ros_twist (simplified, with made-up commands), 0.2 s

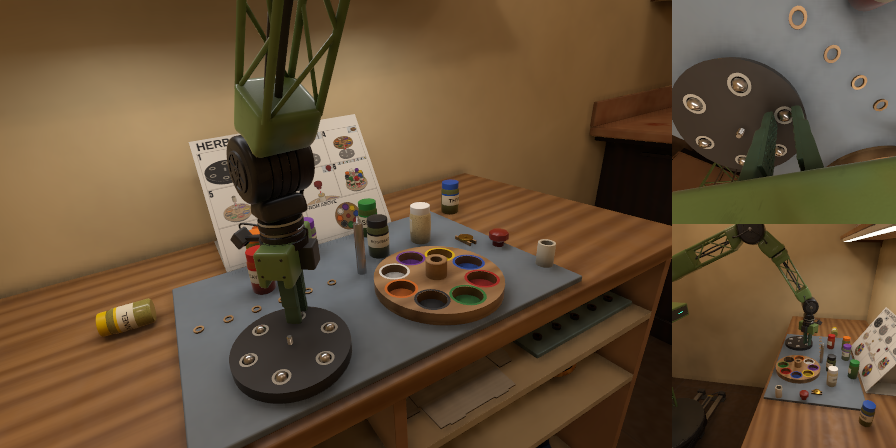R 964 160 30, -1 0 -100, 79 -61 -1, 21. Base. Camera 512 274 372, 84 -37 -39, -44 -89 -11

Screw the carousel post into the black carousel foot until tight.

twist: {linear: {x: 0.008, y: -0.022, z: 0.066}, angular: {x: 0.00, y: 0.00, z: 0.54}}
gripper: {position: 0.021}
cmd_vel: {linear: {x: 0.000, y: 0.000}, angular: {z: 0.00}}
